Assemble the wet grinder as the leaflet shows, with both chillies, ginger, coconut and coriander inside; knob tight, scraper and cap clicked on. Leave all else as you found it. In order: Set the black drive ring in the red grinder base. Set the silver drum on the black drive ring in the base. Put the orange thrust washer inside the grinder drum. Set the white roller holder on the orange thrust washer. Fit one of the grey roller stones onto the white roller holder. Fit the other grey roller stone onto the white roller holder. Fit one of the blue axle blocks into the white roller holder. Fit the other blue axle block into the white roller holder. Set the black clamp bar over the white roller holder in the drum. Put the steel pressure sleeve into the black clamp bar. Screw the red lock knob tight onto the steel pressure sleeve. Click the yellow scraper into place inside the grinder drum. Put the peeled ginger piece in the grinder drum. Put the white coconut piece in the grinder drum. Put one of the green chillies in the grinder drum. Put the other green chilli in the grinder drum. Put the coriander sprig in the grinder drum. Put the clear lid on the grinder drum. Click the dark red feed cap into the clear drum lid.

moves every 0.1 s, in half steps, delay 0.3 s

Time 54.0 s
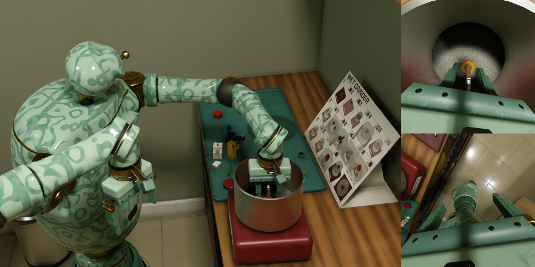C534 R450692451500600500439500421110e395638404 L534732507500600502400500503043e513684576

L484410545500502500500
L473450583
L462484615500502502521
L456500630500502502500
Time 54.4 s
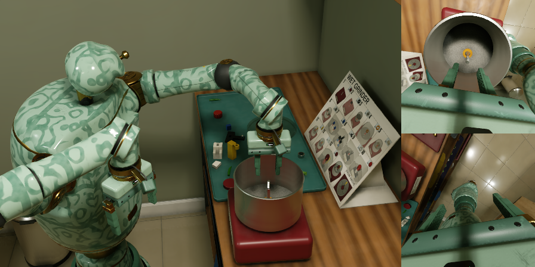C534 R450692451500600500439500421110e395638404 L533710510501600501400500503043e512669577

L454504630500504502500
L454514626
L456528622
L458546618502502502500
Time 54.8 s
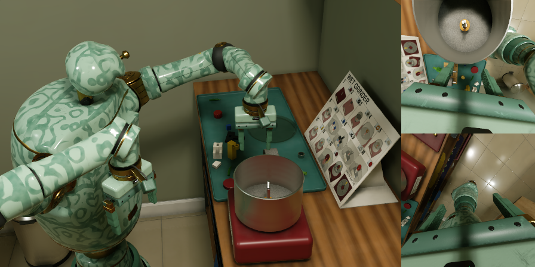C534 R450692451500600500439500421110e395638404 L526706533501600500400501505064e510665599

L460560615502504502500
L460566613
L460568611500502502500
L460566611500502502500
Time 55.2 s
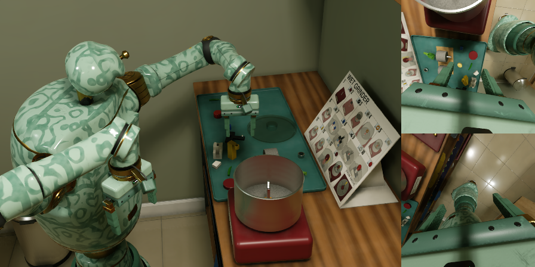C534 R450692451500600500439501421110e395638404 L518713558501600500400501507064e500670625

L460566611500502502500
L462566611500502502500
L462564609500502500500
L464560603500502500500
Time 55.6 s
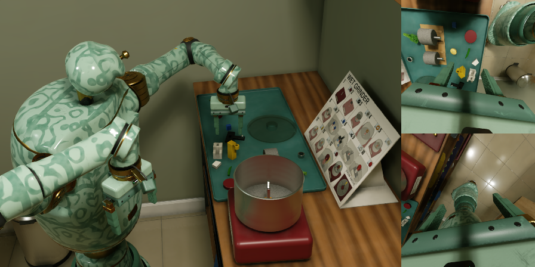C534 R450692451500600500439501421110e395638404 L510727582501600500400501509064e482679646

L467556589
L478550559502502500500
L489540528
L496522510
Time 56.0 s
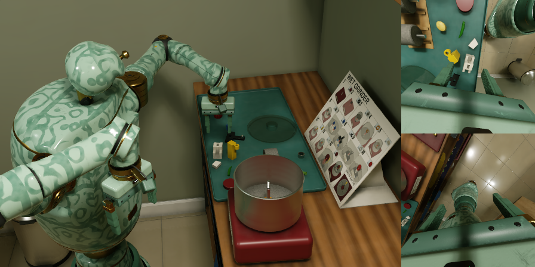C534 R450692451500600500439500421110e395638404 L503740605500600499401500510064e456681658

hold
hold
hold
L506528500500500500480
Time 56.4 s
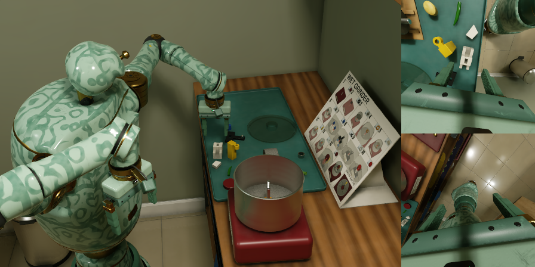C534 R450692451500600500439500421110e395638404 L501747611500600500401500511064e449680660

L510556504
L508568504
L504564502
L500552502
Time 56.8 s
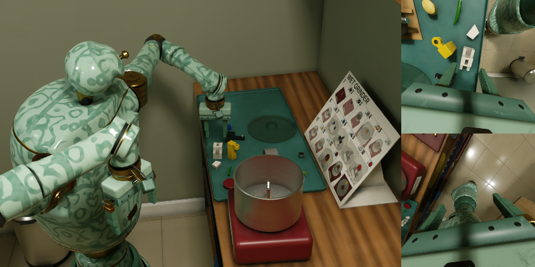C534 R450692451500600500439500421110e395638404 L502751611500600500401500511044e449680660

L500536500
L498518500
hold
hold
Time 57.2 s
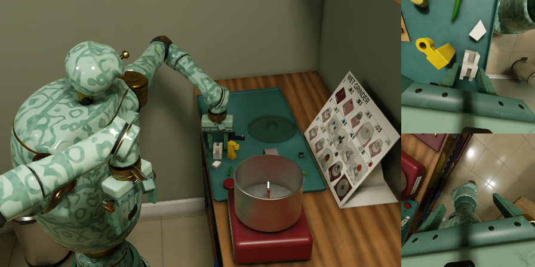C534 R450692451500600500439500421110e395638404 L502764611499600500401499511044e454681659

L500498500500498500478
hold
hold
hold
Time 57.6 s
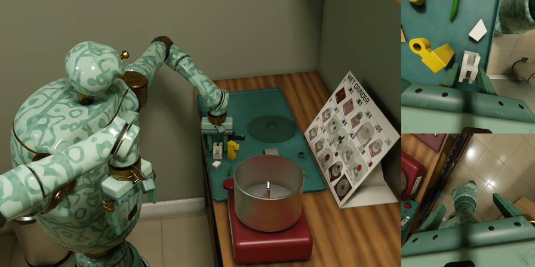C534 R450692451500600500439500421110e395638404 L502765611500600500401500511042e455682659

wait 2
L500468500
L500432498e474498507
L502400492e470498509
L505386482
